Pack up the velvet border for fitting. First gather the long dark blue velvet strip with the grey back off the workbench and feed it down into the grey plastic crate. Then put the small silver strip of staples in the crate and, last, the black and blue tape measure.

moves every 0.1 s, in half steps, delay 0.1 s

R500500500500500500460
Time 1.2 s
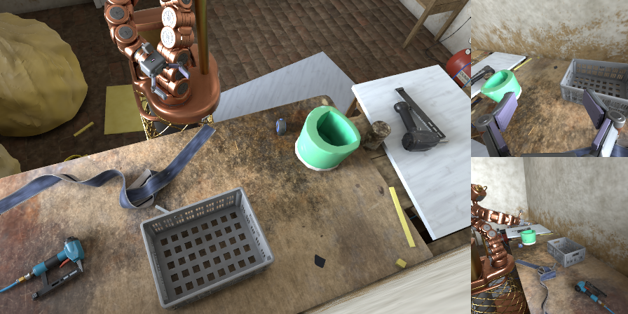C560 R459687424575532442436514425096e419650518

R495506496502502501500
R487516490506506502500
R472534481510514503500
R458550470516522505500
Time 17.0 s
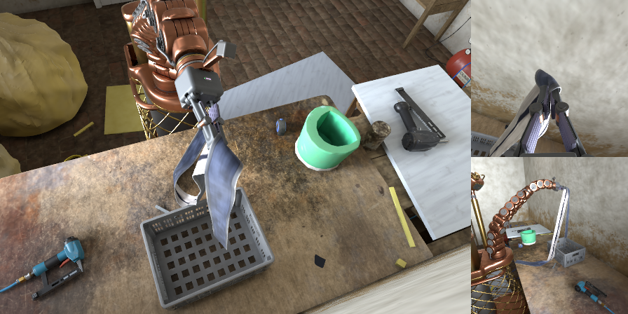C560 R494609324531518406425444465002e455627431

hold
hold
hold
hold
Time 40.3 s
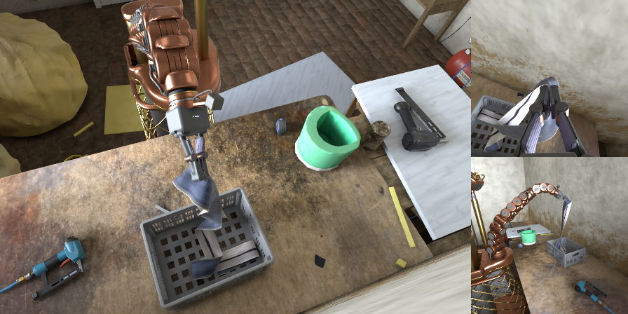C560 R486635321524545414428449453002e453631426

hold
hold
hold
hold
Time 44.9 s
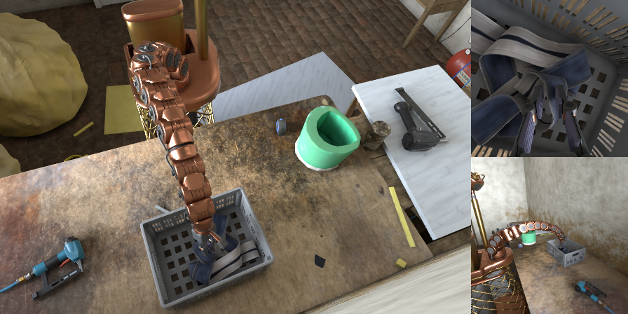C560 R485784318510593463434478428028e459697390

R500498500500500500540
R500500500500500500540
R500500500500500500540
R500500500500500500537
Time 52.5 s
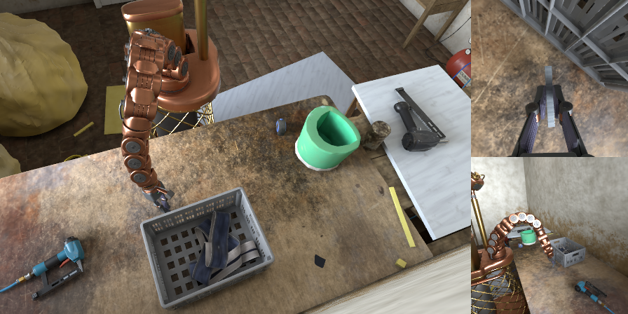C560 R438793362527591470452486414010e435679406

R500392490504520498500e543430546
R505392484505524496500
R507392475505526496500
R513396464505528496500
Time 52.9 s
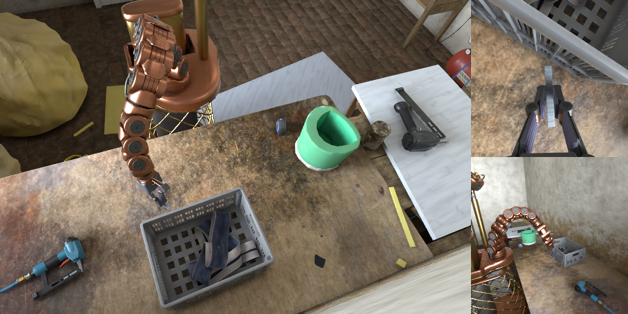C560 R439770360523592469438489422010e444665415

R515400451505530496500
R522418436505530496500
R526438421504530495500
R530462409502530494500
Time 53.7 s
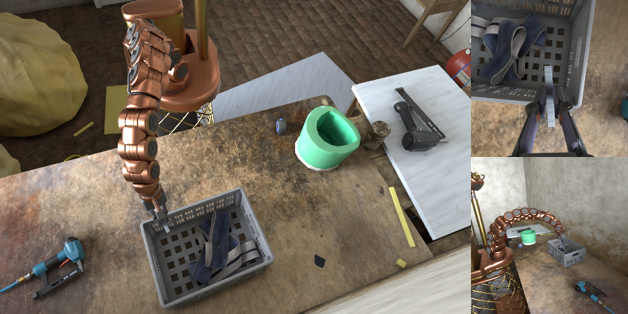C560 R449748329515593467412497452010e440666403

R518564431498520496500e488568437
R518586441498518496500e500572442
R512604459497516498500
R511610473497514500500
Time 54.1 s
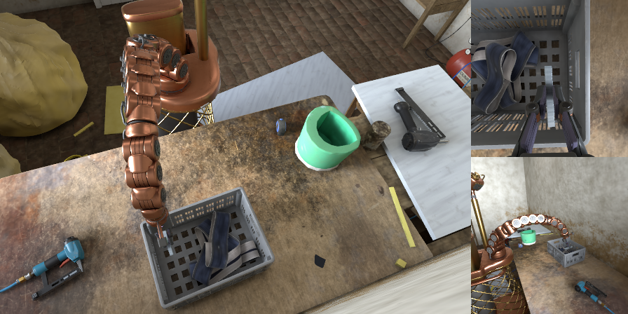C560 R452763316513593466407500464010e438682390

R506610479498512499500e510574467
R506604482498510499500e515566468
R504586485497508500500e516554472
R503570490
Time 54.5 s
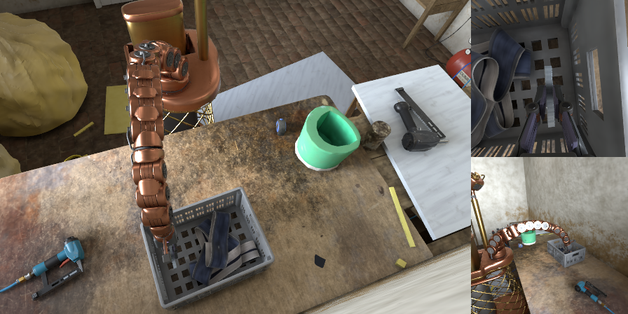C560 R454785311511593465404500472010e440696383

R503554492497502500500
R502550494e507536488
R502544494500502500500e508532486
R502530494500502500523e506524492
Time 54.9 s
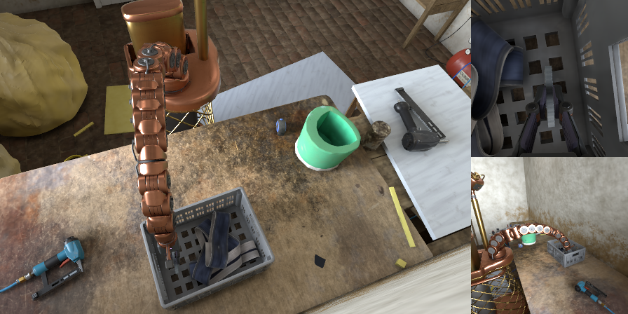C560 R454796310510593464404500473010e441703381

R501512496e505510496
hold
R500500500
hold
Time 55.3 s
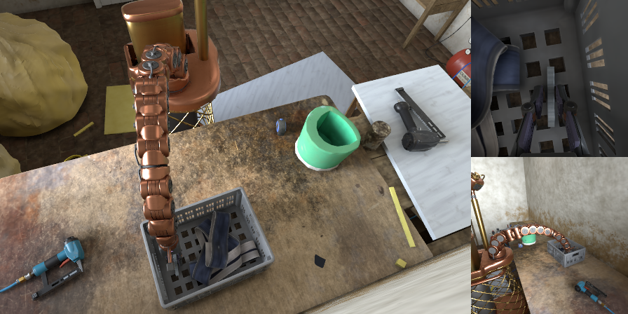C560 R455800309510593464404500474024e442706380

hold
hold
hold
R498484506499498502500
R497464513500496503500
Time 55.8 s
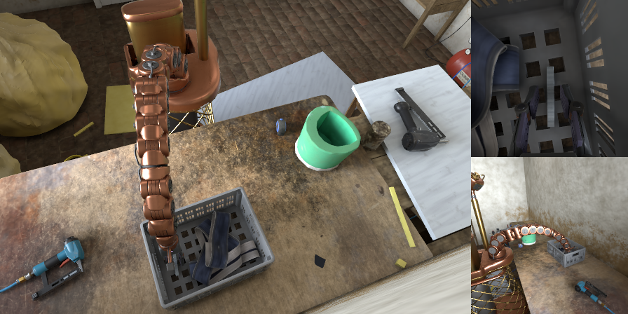C560 R454799309510593464404500473034e442704380

R496432522500496503500
R494410528501494506500
R491394531501492506500
R490394535502490507500
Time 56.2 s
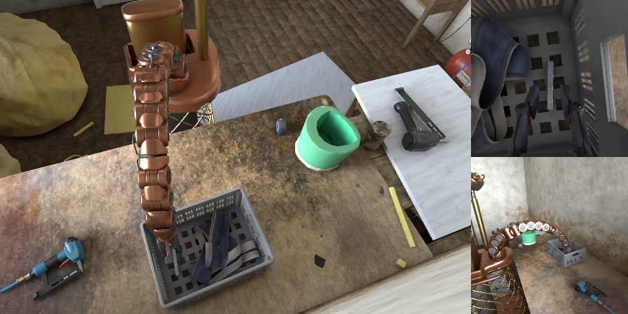C560 R453787313509593463404497471034e443692384

R498394539502488507500
R509398547504486508532
R523408558503480510500
R538422568503472512500
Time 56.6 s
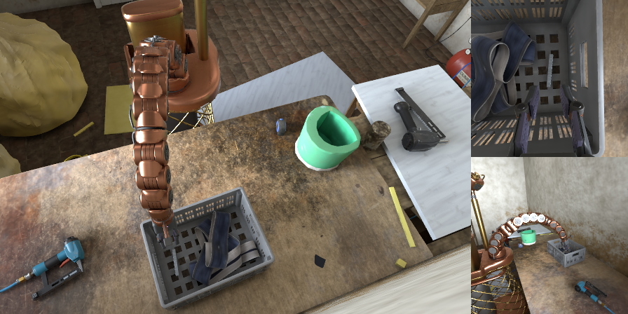C560 R453762323507593464408492461038e446667397

R554448577503468515500
R567470580502464514500
R572490584503462512500
R573496582503462512500
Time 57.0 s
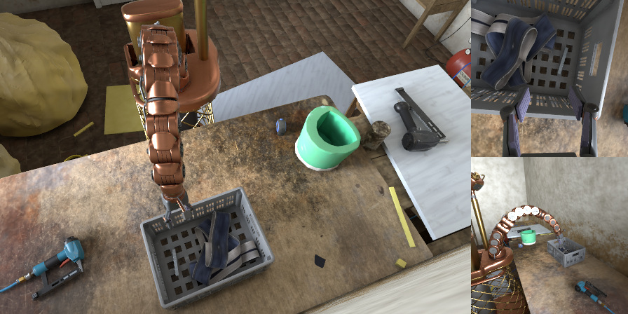C560 R465752339506594466421484440066e457656410

R571502585503462515500
R568498586502462514500
R564502590503464512500
R561502588501462511500
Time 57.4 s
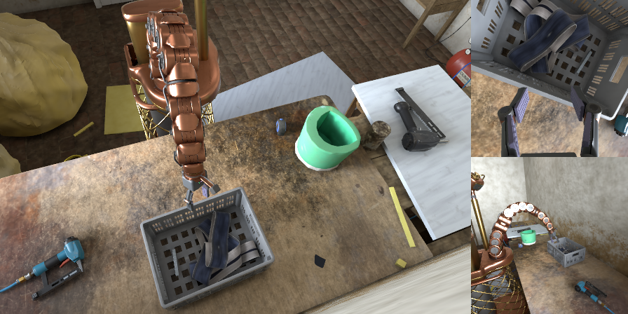C560 R478752355506594467440477424066e466652420

R557502590501462511500
R557502590503462512500
R557506587502462514500
R561506578500462513500
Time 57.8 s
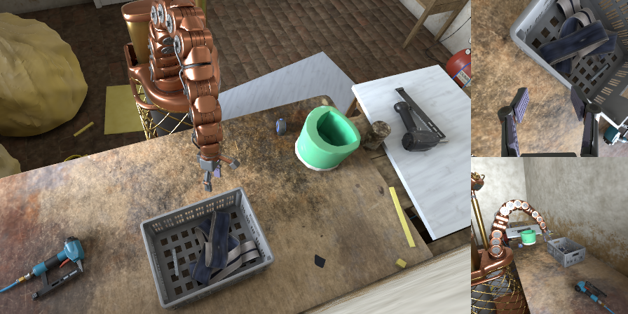C560 R490752374506595469464473410066e475648433

R563510572501462511500
R567514567500462510500
R569514561500462510500
R570516560500462510500
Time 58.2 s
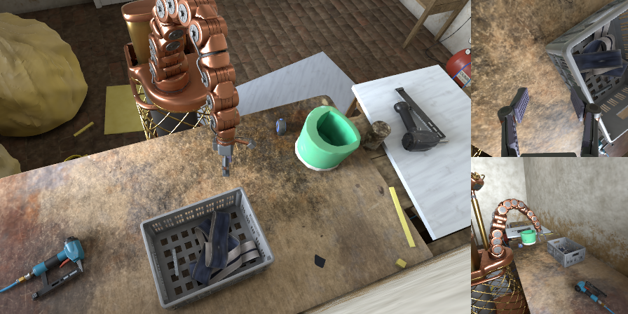C560 R503754390506595470493470405066e485648445

R570518557500462510500
R570520557500462510500
R567520557500462510500
R565518560500462510500
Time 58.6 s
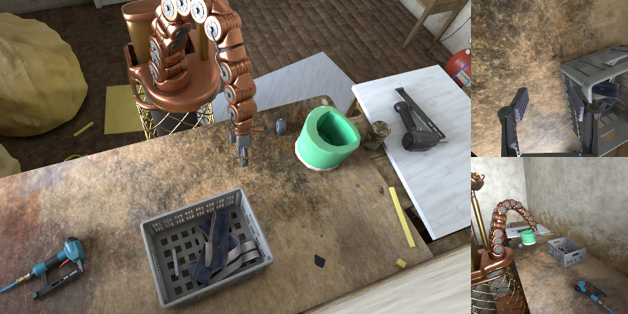C560 R520758404507595470525469408066e498651456

R563518562498462509500
R561518562498462509500
R558518565498462509500
R557518567498462509500
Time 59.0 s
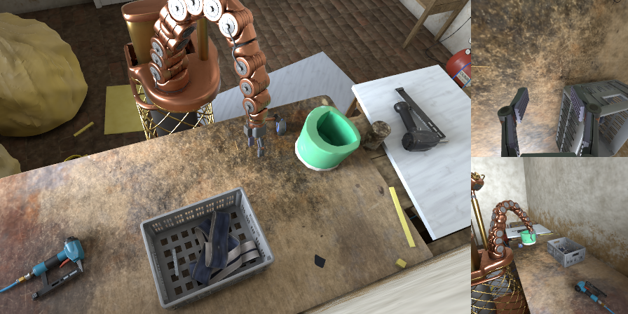C560 R531762415508595471548471418066e506653463

R554516570498462509500
R550516572498462509500
R546518574498462509500
R545520576497462508500
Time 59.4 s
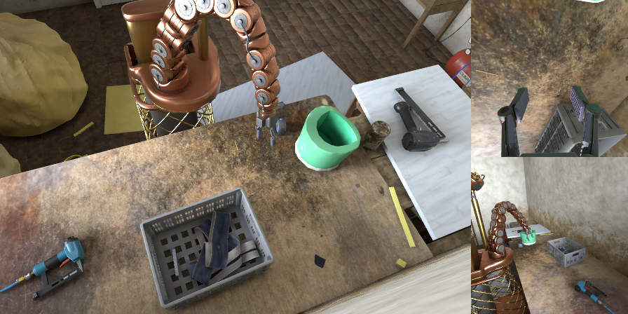C560 R543765430509595471571473435066e513656475

R542518576497462508500e525512550
R539518576495462509500e523512548
R537518579495464509500e522514553
R536518581498464509500e520514559
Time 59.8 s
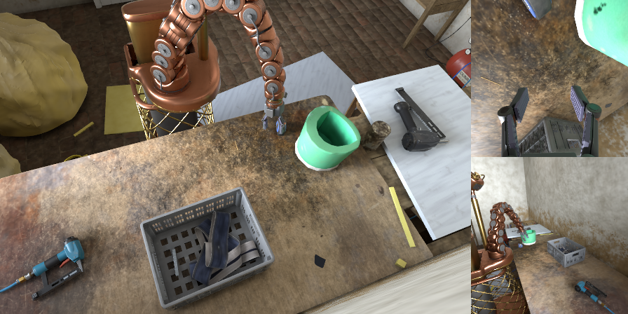C560 R553770449511595470590478462066e520661490

R533516581498462509500e517514559
R531516580497462508500e516514558
R529516581497464508500
R528516575497466508500
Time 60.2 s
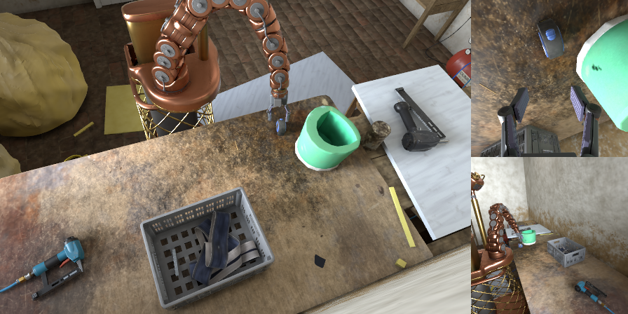C560 R559773464512595470597483485066e523663500

R520514559498474506500
R512510537499482504500
R503504515
hold
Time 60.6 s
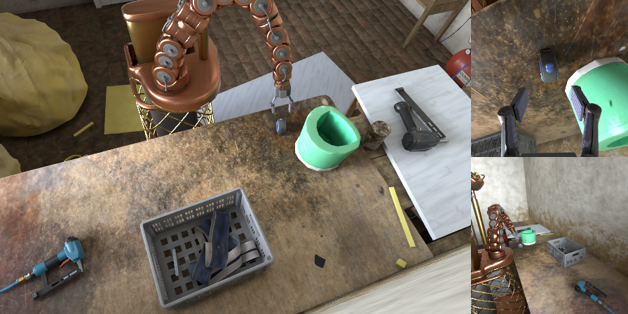C560 R564776477514594470599487506066e526666510

R498500499500500500500
hold
hold
R500510497
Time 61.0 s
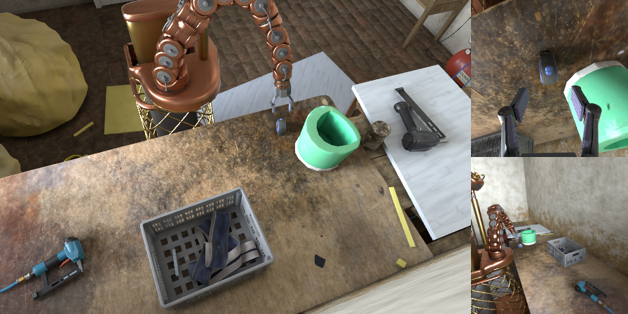C560 R564776478514594470599487506066e526666510

R503524492
R507546485
R509562479
R509570479
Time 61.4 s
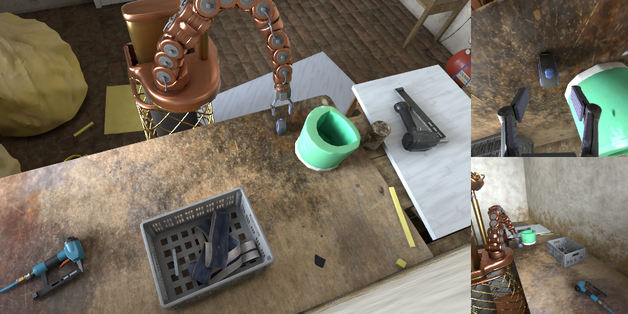C560 R565783475514594470599488506066e530673508

R506568479
R506554482
R505544486
R506532492
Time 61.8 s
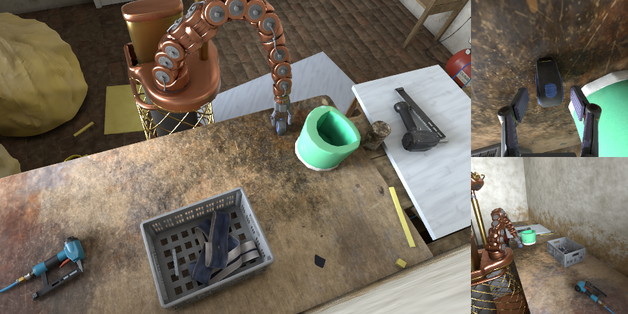C560 R566796471513595470599488506066e535682506

R505524494
R504512495
hold
hold
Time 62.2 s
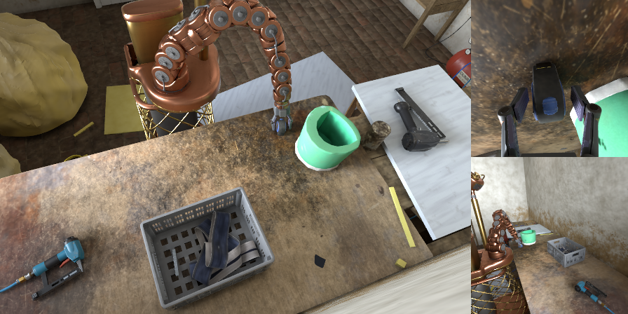C560 R567801470514594470599488506066e537687504

R497500500500500500460
R499500502500500500460
R500500500500500500460
R500500500500500500460
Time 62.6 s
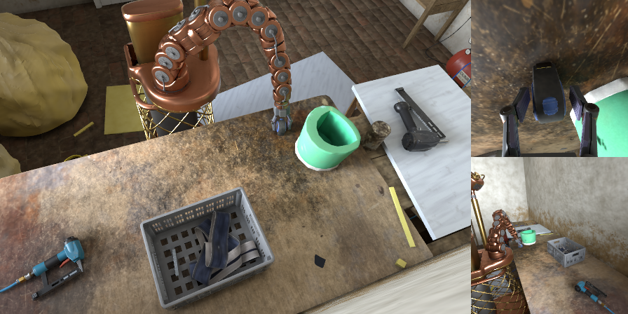C560 R567801470514594470599487506058e537687504

R498500499500500500460
R498500499500500500460
R500500500500500500462
hold
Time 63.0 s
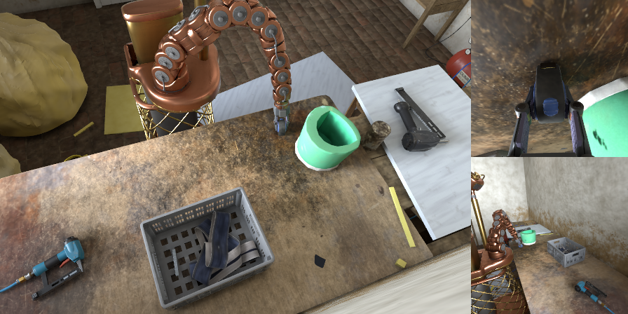C560 R567801470514594470599488506032e537687504

hold
hold
hold
hold
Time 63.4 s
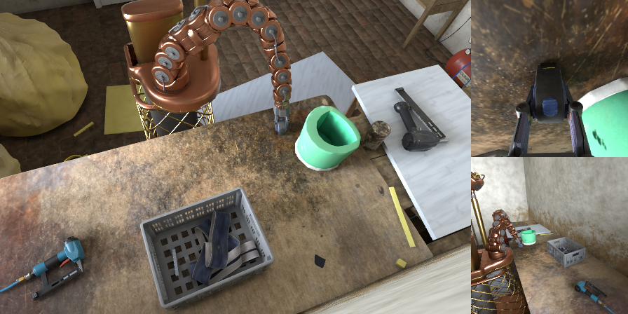C560 R567801470514594470599488506031e537687504

R499486502
R493466499
R484438485500502500500
R474418465500506500500
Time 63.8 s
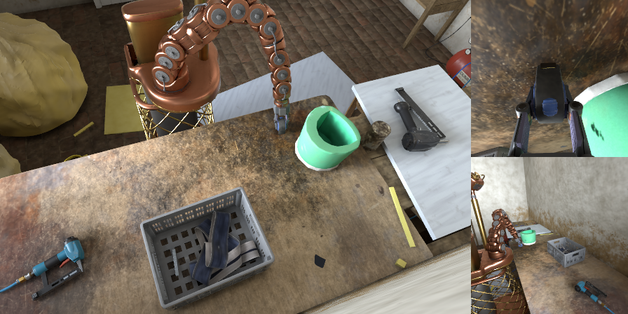C560 R565794469514594470599487506031e534681503

R464418442500510503500
R461430424499512504500
R459440412499516504500
R454446409498516503500
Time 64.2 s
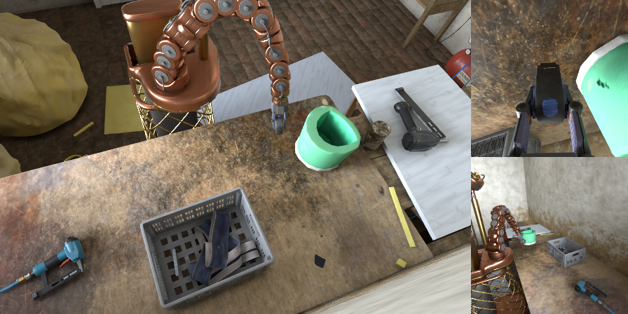C560 R558779454510595470599489497031e526667491

R453448408499516502500e464458429
R452450409499516502500e461460429
R448450411498518503500e461464437
R442448415498518503500e457464444
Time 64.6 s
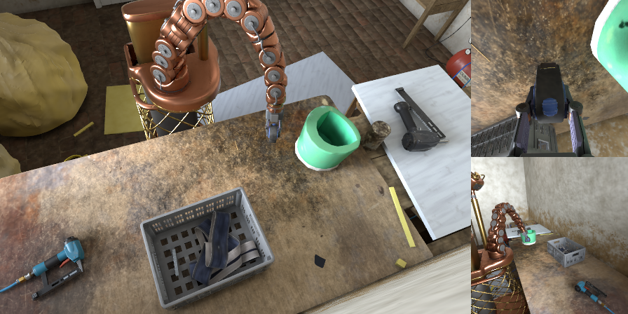C560 R549770438506595469599490488031e520661480

R438446417498516503500
R435448417499516504500
R433452420499518504500
R433456417500518503500
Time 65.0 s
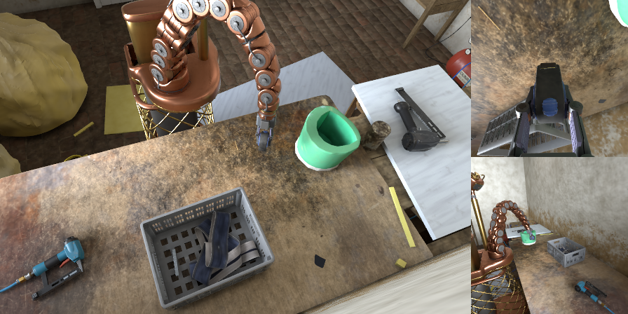C560 R535758418500595469596492474031e508651465

R435460414499516502500
R437466408499516504500
R441472406499516504500
R445478401499514502500
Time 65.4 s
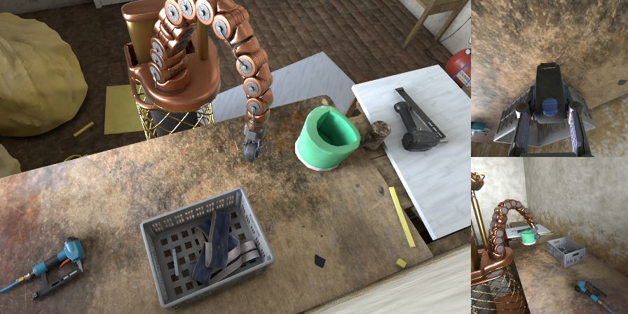C560 R523751402495595470593493464031e500648455

R445488399499514502500
R449492397498514503500
R450498398499514504500
R446498400500514503500
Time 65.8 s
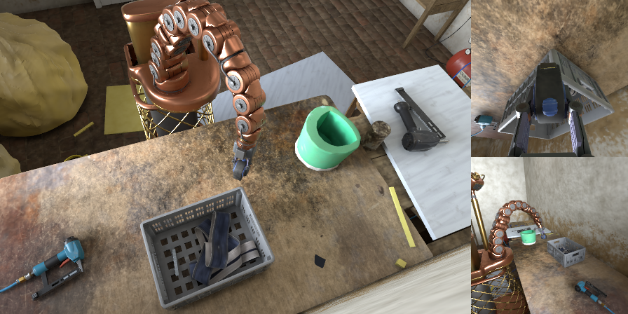C560 R511749378490595471589496454031e492650435

R440498401499512502500
R435500404499512502500
R432498409499512502500
R429498409499512502500
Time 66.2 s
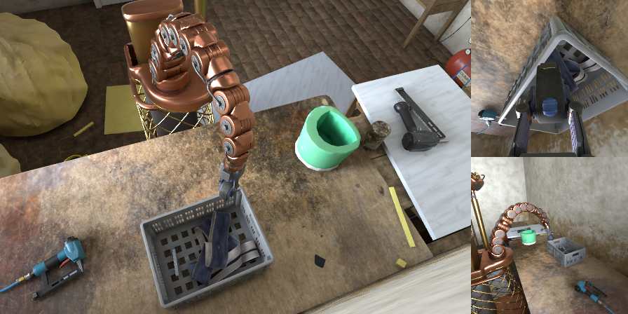C560 R500749360487595473585497447031e486654423

R426500412499510502500
R424502415499512502500
R421510419500512503500
R424520418500510503500
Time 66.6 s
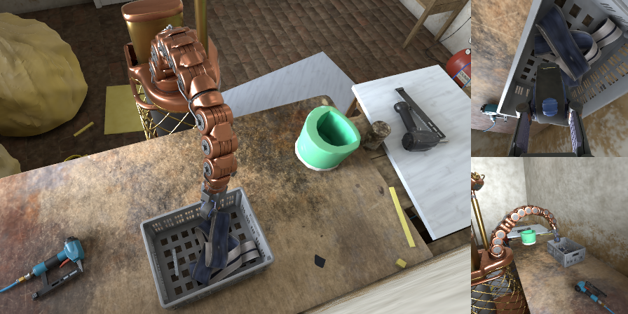C560 R482750340483595475579498439031e475662405

R428540426500508503500
R438560434499508502500
R454582449
R469598465499502502500
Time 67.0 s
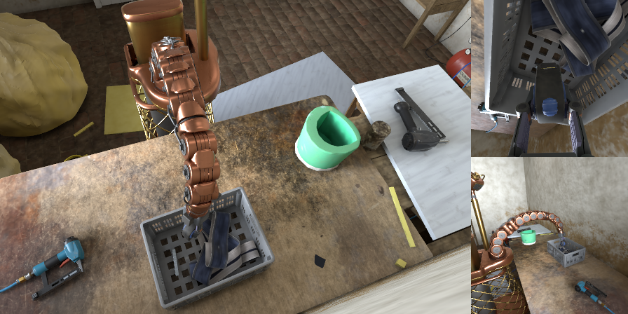C560 R470759327481596477576500435031e470672395

R480606480
R485606486
R489588491
R493574492
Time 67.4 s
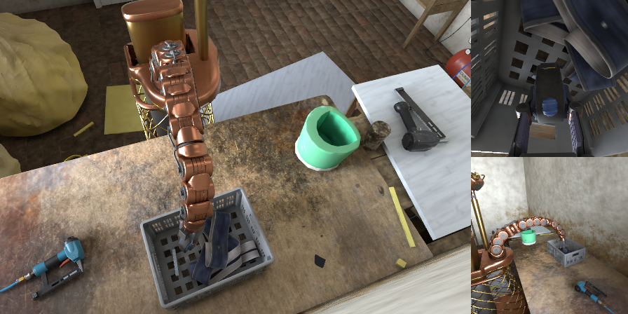C560 R466783323480595477576500435031e469692387

R495558494
R495548494
R495542496
R497534498499500502522e507530498
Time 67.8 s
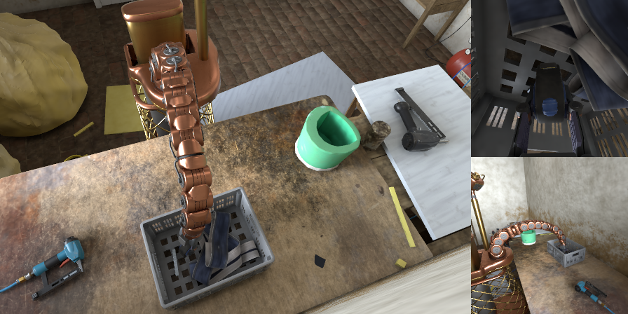C560 R465794321480595477576500435031e469699385

R500518497e507518501
Re504506501
hold
hold
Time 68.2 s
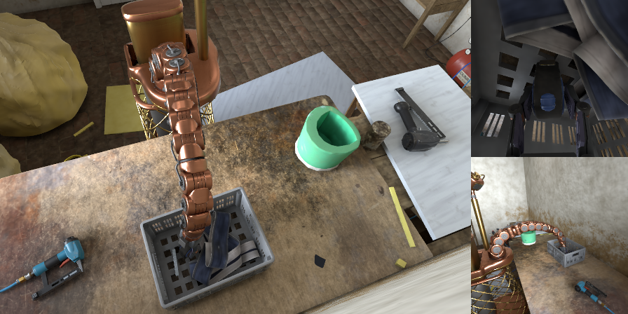C560 R465797321480595477576500434051e470703384

hold
R500500500
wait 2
R502484501
R502462504
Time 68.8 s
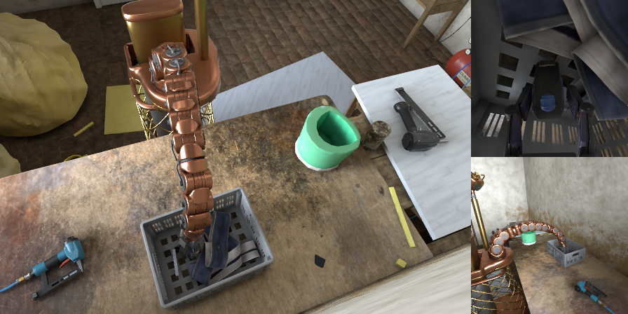C560 R465796321480595477576500435054e470702384

R505430506
R507406508
R506394512500500497500
R504390518499498494500
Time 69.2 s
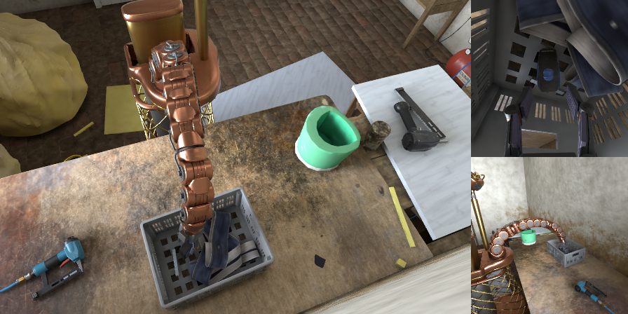C560 R466781322480595476576499435054e469692387

R497396530499498492500
R493400538497498488536
R489408547494498485500
R487416553495496484500
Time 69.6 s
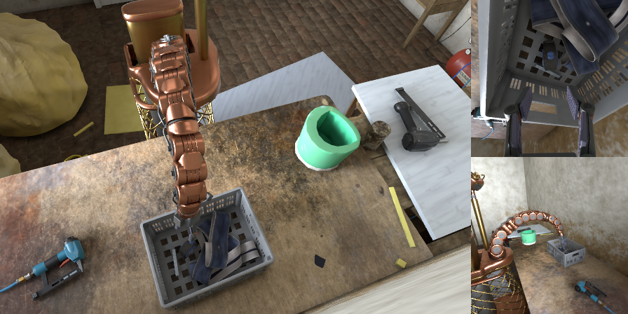C560 R465757330489595472577490436061e460666399

R486418557495496481500
R482418562493498479500
R484432556495498484500
R489452540499498489500
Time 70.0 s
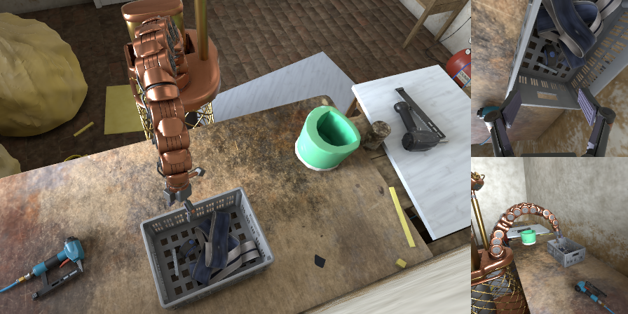C560 R463741341501594466576477439089e450653410

R494476521501500493500
R497492510
hold
hold
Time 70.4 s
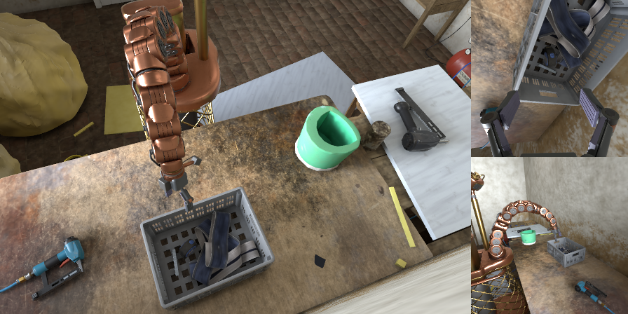C560 R462737345506594465575473439090e443647417

R500500500500500500500
hold
hold
hold
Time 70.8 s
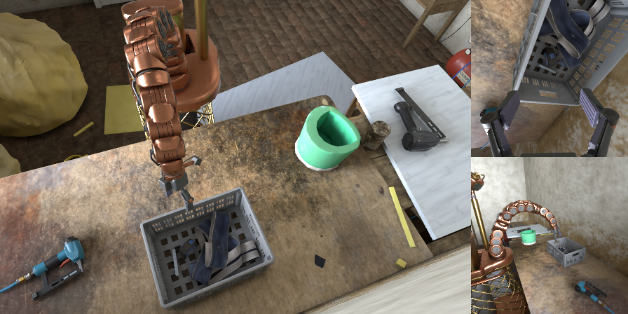C560 R462737345506594466575473439090e444647417

hold
hold
hold
hold
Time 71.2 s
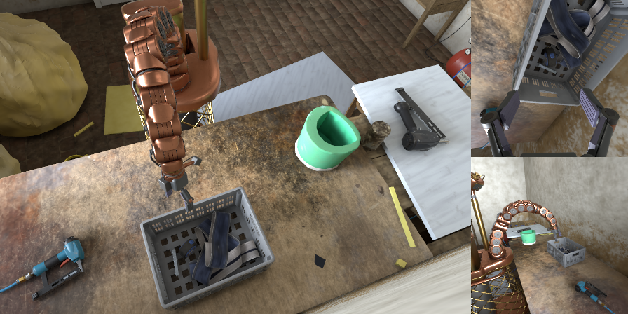C560 R462737345506594466575473439090e444647416

done
